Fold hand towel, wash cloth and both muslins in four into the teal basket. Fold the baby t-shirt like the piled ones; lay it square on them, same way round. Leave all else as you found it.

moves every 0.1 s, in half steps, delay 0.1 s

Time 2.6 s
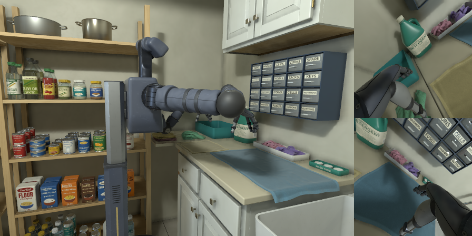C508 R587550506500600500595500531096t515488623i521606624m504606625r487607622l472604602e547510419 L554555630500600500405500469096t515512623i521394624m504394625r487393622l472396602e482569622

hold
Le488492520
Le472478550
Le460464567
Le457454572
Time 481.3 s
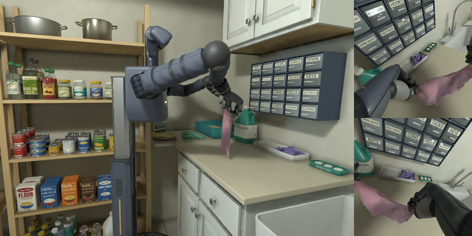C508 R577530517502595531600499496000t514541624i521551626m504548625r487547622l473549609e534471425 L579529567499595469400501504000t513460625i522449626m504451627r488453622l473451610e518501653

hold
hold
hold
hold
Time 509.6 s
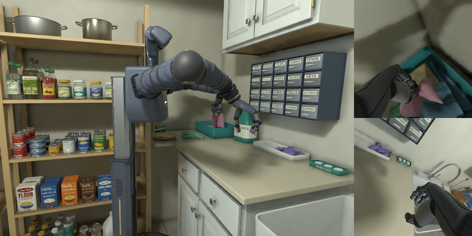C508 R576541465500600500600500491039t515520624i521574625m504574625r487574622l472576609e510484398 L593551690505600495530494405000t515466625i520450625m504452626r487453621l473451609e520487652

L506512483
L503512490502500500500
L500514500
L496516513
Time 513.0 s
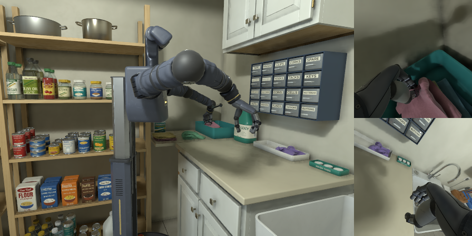C508 R576541465500600500600500491039t515520624i521574625m504574625r487574622l472576609e510484398 L582576724514599505530500405000t515466625i520450625m504452626r487452621l473451609e523503651

Lt500506499i501486501m500485500r500480502l499483501
Lt500511500i500481500m500481500r500480500l501484500
Li500483499m500486500r501486500l501486500
Lm500492500r500494499
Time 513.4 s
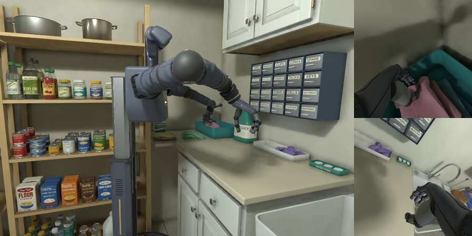C508 R576541465500600500600500491039t515520624i521574625m504574625r487574622l472576609e510484398 L582576724514599505530500405021t515472624i521436626m504435626r487433622l472435610e523503651

Lt500502500i500497500l500495500
Lm500499500
hold
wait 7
L500482502500500502500
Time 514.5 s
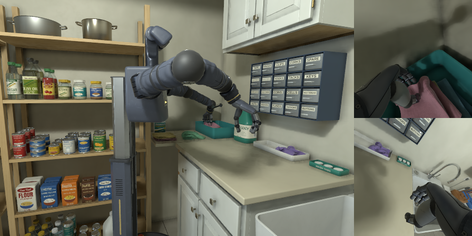C508 R576541465500600500600500491039t515520624i521574625m504574625r487574622l472576609e510484398 L582576724514599505530500405030t515476624i521431626m504431626r487430622l473428609e523503651

L499464504500500504500
L499454504
L500452500499502504500
L502452488499504504500
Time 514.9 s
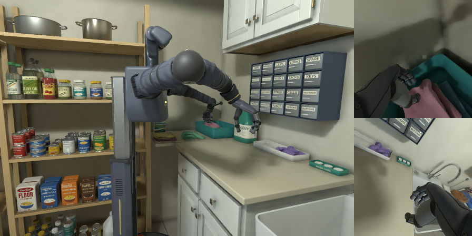C508 R576541465500600500600500491039t515520624i521574625m504574625r487574622l472576609e510484398 L582570725512599505530501405030t515476624i521431626m504431626r487430622l473428609e522500652

L505452473499506504500
L503454459497506504500
L504456451497508504500
L504460449499508504500
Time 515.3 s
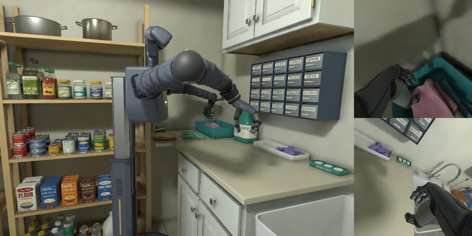C508 R576541465500600500600500491039t515520624i521574625m504574625r487574622l472576609e510484398 L583560720509600503527501404030t515476624i521431626m504431626r487430622l473428609e516494655

L504466449499508504500
L502470447499508504500
L502472447499510504500e479490509
L501474445499510504500e483488506
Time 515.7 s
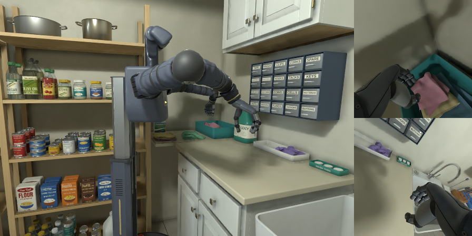C508 R576541465500600500600500491039t515520624i521574625m504574625r487574622l472576609e510484398 L583552709506600502521501402030t515476624i521431626m504431626r487430622l473428609e510492658

L501478445499508504500
L502482447498508502500
L502486447498508502500
L500490452498506502500
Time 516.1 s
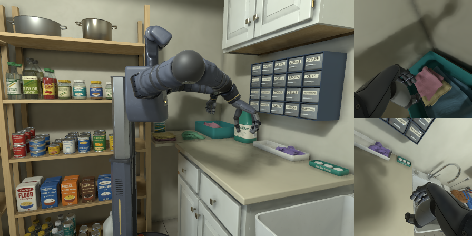C508 R576541465500600500600500491039t515520624i521574625m504574625r487574622l472576609e510484398 L584547697503600501514501401030t515476624i521431626m504431626r487430622l473428609e506490659

L499492458498506502500
L499496474
hold
L500500500
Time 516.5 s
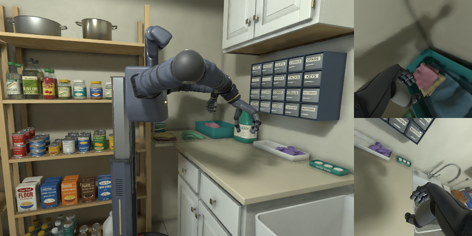C508 R576541465500600500600500491039t515520624i521574625m504574625r487574622l472576609e510484398 L584546688502600500510500401030t515476624i521431626m504431626r487430622l473428609e504490660

hold
L501500496t500503500i500497500m500496500r500497500l500496500
L499500474502508502500t500506500i500494500m500494500r500494500l500494500
L496500450502514502500
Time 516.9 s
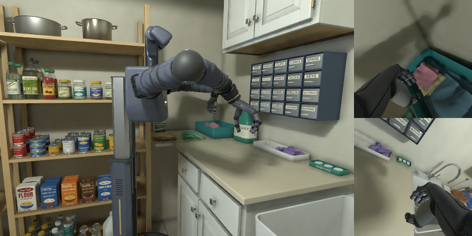C508 R576541466500600500600500491039t515520624i521574625m504574625r487574622l472576609e510484398 L584546688502600500510500401031t515476624i521430626m504430626r487429622l473427610e504490660

L494498438502518500500
L492498433502520500500
L493500428502522500500
L495502426504522500500
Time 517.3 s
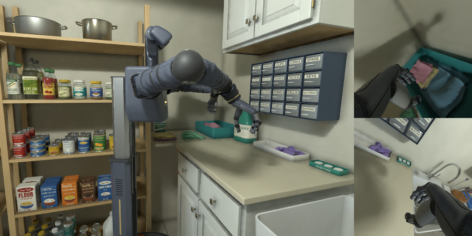C508 R576541465500600500600500491039t515520624i521574625m504574625r487574622l472576609e510484398 L583545676502600502497502400042t515482624i521425626m504425626r487424622l473422610e501492661

L499500424504522500500
L500500419502524502500
L502500415502524502500
L505500415504524500500
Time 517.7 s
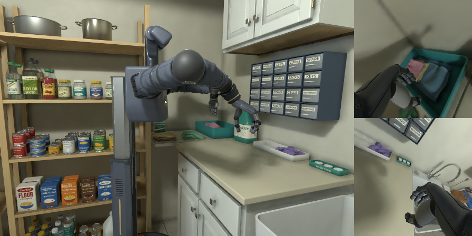C508 R576541465500600500600500491039t515520624i521574625m504574625r487574622l472576609e510484398 L582546659502600505480505402042t515482624i521425626m504425626r487424622l473422610e500492661

L510500416504526500500e525484491
L514500416502528502500e533478488
L519500413502530500500
L521502413504530498500
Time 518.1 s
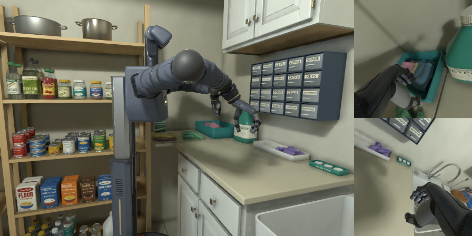C508 R576541465500600500600500491039t515520624i521574625m504574625r487574622l472576609e510483398 L584546641503600507462508408042t515482624i521425626m504425626r487424622l473422610e506489659

L525506412505532495500
L527512412505534493500
L527518410507536493500
L525522410507536493500e549490474
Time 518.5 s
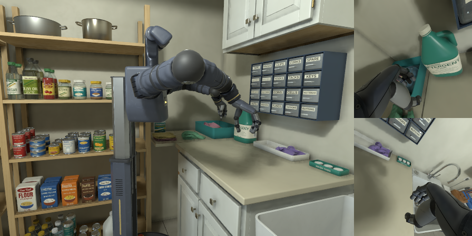C508 R576541465500600500600500491039t515520624i521574625m504574625r487574622l472576609e510484398 L590547622508599510441513420042t515482624i521425626m504425626r487424622l473422610e516487655

L527524410505536491500e552492467
L527526410505536491500e552496465
L525528412505536493500e550502466
L524530414505536493500e548506464
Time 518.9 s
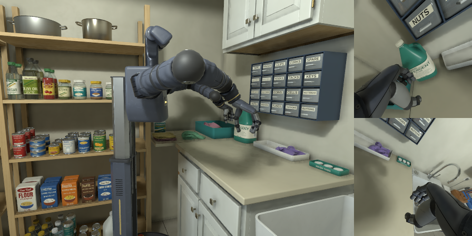C508 R576541465500600500600500491039t515520624i521574625m504574625r487574622l472576609e510484398 L596552602517598511423520440042t515482624i521425626m504425626r487424622l473422610e528485647

L526526416505536491500e546506462
L526526420505534491500e543510460
L529522424503530492500e541508459
L534522429501524492500
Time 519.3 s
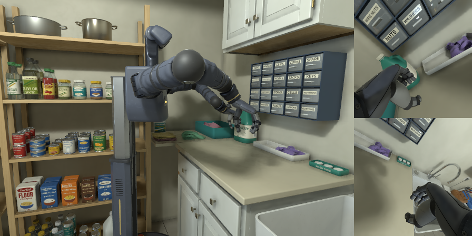C508 R576541465500600500600500491039t515520624i521574625m504574625r487574622l472576609e510484398 L602558584525596510411527463042t515482624i521425626m504425626r487424622l473422610e538487639

L542520434501522492500
L547522440501522492500
L554520445501522490500e529514460
L558520450501520490500e527514460
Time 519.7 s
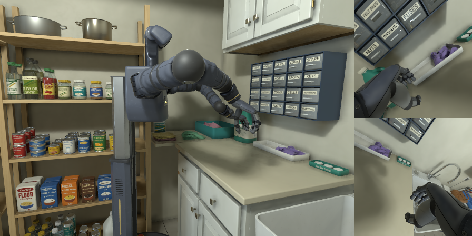C508 R576541465500600500600500491039t515520624i521574625m504574625r487574622l472576609e510483398 L611563569532595507408533480042t515482624i521425626m504425626r487424622l473422610e546490629

L559518454501520492500e525514461
L559518456499520492500e523516461
L560518460499518492500
L556518465501518492500
